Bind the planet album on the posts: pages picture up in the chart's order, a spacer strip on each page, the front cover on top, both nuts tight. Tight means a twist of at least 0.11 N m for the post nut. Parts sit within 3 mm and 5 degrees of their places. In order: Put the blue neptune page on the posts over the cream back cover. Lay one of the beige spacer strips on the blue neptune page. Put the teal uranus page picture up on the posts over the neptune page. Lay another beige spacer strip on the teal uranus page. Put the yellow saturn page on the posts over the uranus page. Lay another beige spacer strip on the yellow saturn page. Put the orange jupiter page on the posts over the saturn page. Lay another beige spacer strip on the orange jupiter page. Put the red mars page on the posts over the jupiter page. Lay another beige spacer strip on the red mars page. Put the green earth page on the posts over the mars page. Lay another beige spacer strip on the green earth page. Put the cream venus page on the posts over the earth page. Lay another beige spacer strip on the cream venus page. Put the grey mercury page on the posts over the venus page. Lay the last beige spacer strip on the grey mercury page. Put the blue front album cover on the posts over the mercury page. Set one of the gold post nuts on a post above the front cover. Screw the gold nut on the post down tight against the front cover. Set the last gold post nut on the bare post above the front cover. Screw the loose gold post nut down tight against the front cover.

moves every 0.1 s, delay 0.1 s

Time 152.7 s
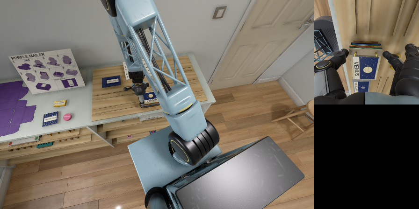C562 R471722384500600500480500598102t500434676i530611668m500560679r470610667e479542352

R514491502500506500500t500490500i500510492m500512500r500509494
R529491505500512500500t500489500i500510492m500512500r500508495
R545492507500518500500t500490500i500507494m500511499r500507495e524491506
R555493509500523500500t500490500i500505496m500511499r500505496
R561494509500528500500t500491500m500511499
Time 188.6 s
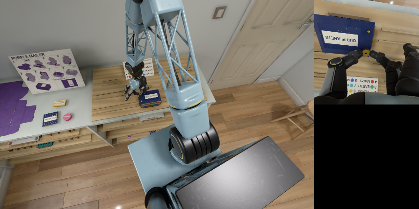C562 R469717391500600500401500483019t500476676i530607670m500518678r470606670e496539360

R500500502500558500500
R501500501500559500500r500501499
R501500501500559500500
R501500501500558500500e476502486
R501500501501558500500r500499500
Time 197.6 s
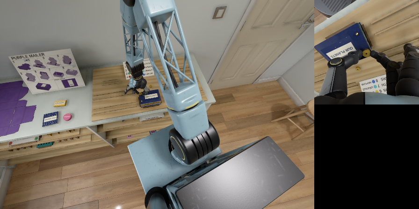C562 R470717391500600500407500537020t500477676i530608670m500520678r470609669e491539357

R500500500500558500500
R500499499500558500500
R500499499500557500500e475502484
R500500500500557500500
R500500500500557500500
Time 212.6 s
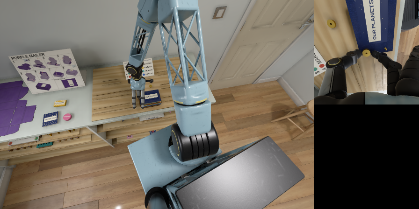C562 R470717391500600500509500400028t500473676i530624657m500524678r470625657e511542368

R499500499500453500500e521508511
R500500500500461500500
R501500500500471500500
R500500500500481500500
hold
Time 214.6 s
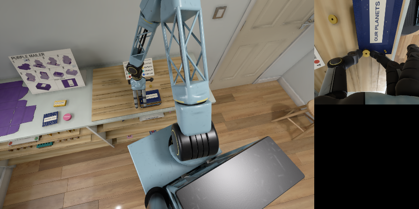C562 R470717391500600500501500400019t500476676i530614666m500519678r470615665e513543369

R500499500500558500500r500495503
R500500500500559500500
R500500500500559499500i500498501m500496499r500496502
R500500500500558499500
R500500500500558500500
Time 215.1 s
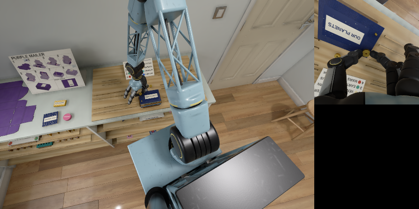C562 R470717391500600500412500452019t500476676i530608669m500519678r470608669e501540362

R501500500500559500500
R501499500500559500500
R500499500500558500500
R500500499500558500500
R500500499500558500500e475501486
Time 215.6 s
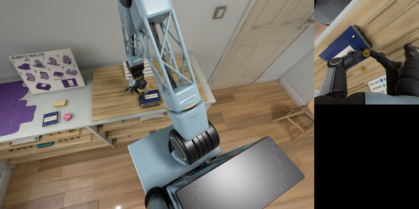C562 R470717391500600500417500555020t500477675i530608669m500520678r470607669e490539356

R500500499500559500500
R500500499500559500500m500494498
R501500500500558500500
R501500500500558500500
R500500499500558500500
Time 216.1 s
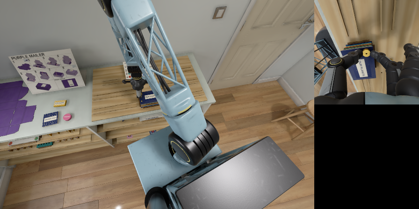C562 R470717391500600500510500600019t500477675i530608669m500520678r470607669e478540349

R500500499500557500500
R500500499500556500500
R500500499500555500500
R500500499500554500500
R500500499500551500500
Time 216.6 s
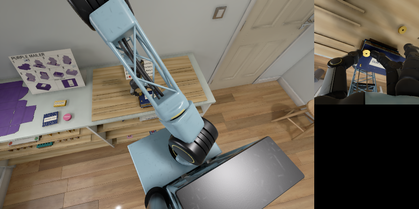C562 R470717391499600500591501541019t500477675i530608669m500520678r470607669e465543342

R499500499500549500500e472512480
R499500499500547500500
R499500499500543499500
R500500500500536500500
R500500500500527500500
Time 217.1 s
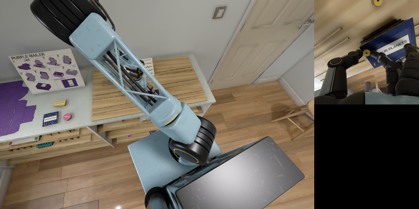C562 R470717390500600500591500458019t500478675i530608669m500520678r470607669e452549333

R500500500500517500500
R499500500500507500500
R499500500500502500500
hold
hold
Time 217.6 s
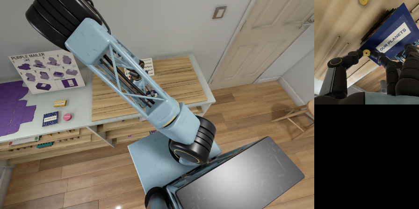C562 R470717390500600500579500439019t500478675i530608669m500520678r470607669e449551331

R500501499500497500500t500501500m500497499
R500501499500494500500t500501500m500499500
R500501499500489500500t500499500m500501500
R500501499500484500500
R500501500500476499500t500498500m500501500
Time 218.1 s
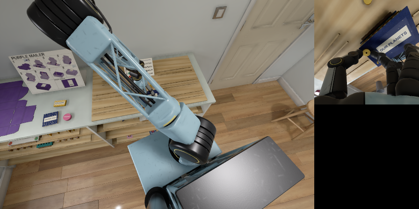C562 R469717390500600500585500448021t500477675i530608669m500521678r470607669e451550331

R500500501500468499500t500498500m500501500
R500500500500461500500t500497500m500503500
R501500500500457500500t500499500m500502500e519490514
R501500500500459500500i500501499r500501499
R500500500499465500500i500509494m500501500r500509494
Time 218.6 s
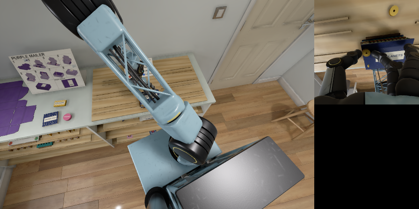C562 R469718390500600500599500511026t500474675i530608669m500524679r470607669e458546336

R500501500499475500500t500499500i500511492r500510493
R500502500500483500500i500512491r500509494
R500502500500491500500i500508494r500507495
Ri500505496m500501500r500505496
Rr500505496
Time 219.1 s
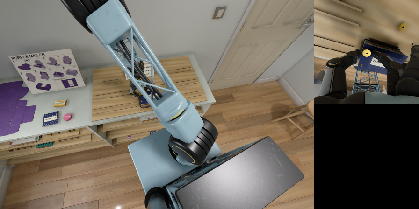C562 R470718390500600500589500545027t500474676i530622659m500524678r470620661e463544341

Ri500501499
Rt500501500i500502498m500499500r500503498
Rt500504500i500502499m500496500
R501501500500502500500
Rt500504500m500496500
R500500500500503501500t500499500m500496500
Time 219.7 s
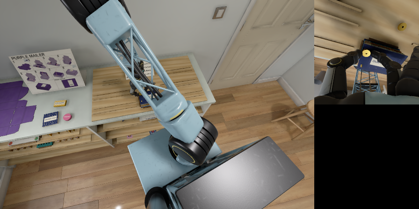C562 R470718390501600500590500544022t500476676i530625656m500521678r470625657e463544341

R500500500500504501500t500499500m500496500
R500501500500505500500t500502499m500497499
R500501500500508500500t500508497i500497503m500490496r500496503
R499501500500510500500t500514495i500493506m500484493r500493506
R500500500500512500500t500514495i500492507m500481492r500493506
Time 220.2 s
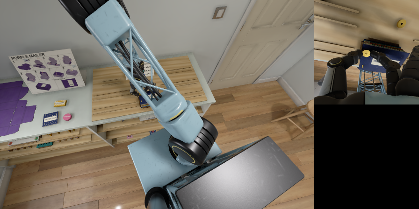C562 R470718390500600500594500535019t500477675i530623658m500519677r470622659e463545340

R500500500500512500500i500492506r500492506
R500500500500512500500i500492506r500492506
R500500500500512500500i500492506r500492506
R500500500500512500500i500492505r500492505
R500500500500512500500i500493504r500492505
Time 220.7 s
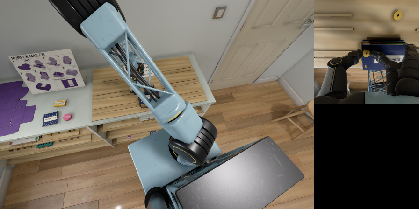C562 R470718390500600500599500514018t500478675i530611668m500519677r470611668e459546338

R500500500500509500500i500496502r500493504
R500500499500506500500i500494503r500493504e496502496
R500500500500504500500i500493503r500494503
R500500500500504500500
R500500500500499500500i500494503r500496501
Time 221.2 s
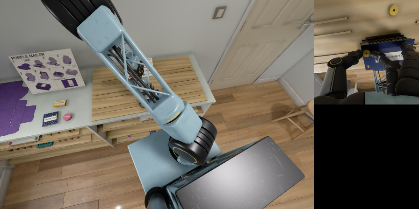C562 R470718390500600500600500502018t500478675i530600674m500519677r470600674e457547337

hold
Ri500496502r500497501
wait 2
R500499500t500507498i500500499m500488496
Rt500501500i500501500m500498500r500501500
Rt500499500m500501500
R500498500
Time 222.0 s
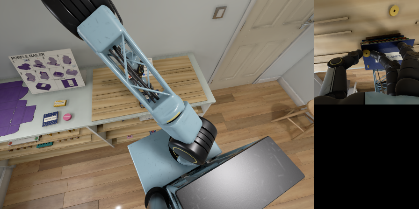C562 R470718390500600500600500503019t500477675i530595676m500520678r470596676e458547337

R500497500t500499499m500500499
R500495499500500501500m500500499
R500492499t500496500m500504500
R501490501500499500500t500492500i500513493m500509500r500513493
R503490504500492500500t500488501i500517490m500512501r500517490
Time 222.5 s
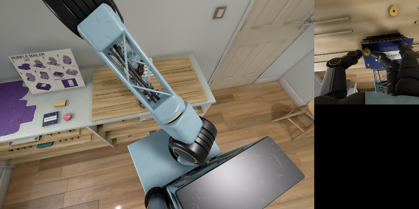C562 R470716390500600500600500503023t500475675i530596676m500522677r470596676e459545336

R504492509500483500500t500488501i500516490m500511501r500521486
R507493514500474500500i500515489r500516489
R508495517500466500500i500513490m500504500r500511492
R509497519500460500500r500506495
R511498521500455500500i500505496
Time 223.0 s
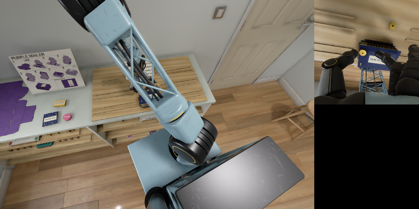C562 R472711395500600500592500539050t500462676i530619661m500535678r470622659e465541339

R512500522500452500500
R512502523500449500500r500503497
R512505522500448500500i500501499
R512507521500448500500e527504526
R512509519500448500500r500504496
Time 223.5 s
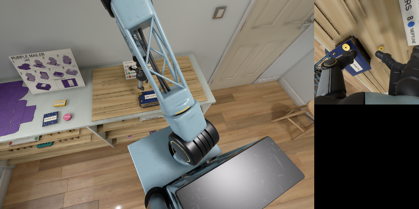C562 R478712407500600500527500596051t500462676i530624657m500536678r470622660e480541352

R511511518501447500500
R512513516501448500500
R511515514500450500500
R510516510500454500500
R509516509500458500500
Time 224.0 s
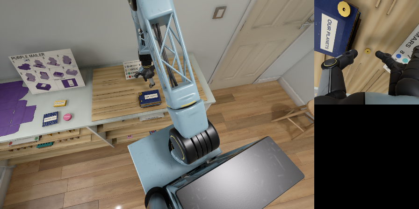C562 R484719416500600500437500577051t500462676i530625657m500536678r470622660e495545366

R508515506500463500500
R506514505500469500500
R504511503500477500500
R503508501500485501500
R502504501501492501500
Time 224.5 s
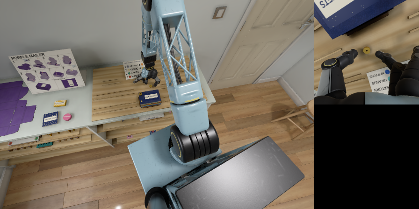C562 R488726419500600500403500525051t500462676i530625657m500536678r470622660e505551375

R501501500
hold
hold
R499506501t500502500m500498500r500503497
R498511502499500499500t500505500m500495500
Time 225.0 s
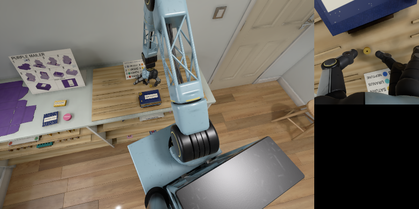C562 R489727420499600500402499518051t500462676i530625657m500536678r470622660e507552376

R499513501t500509500m500491500
R500510500t500511500m500489500
R500505500t500512500m500489500
Rt500512500m500488500
Rt500501500m500498500
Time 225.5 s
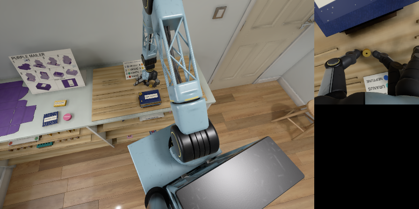C562 R488731420500600500402500517030t500472676i530625657m500525678r470621660e504556379

Rt500505499i500496503m500494498r500502498
Rt500507498i500493506m500492497r500497502
Ri500493506r500494505
Ri500492506r500494504
Ri500492506r500496503
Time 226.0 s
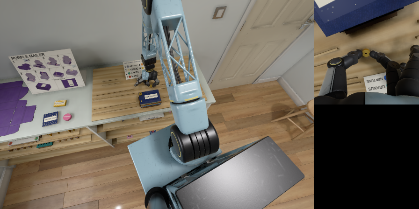C562 R488732420501600499402501517019t500476676i530619661m500518677r470615665e504556378

Ri500492506
Ri500492505r500495503
Ri500492505r500498501
Ri500492505r500498501
R499502500i500492504r500496502
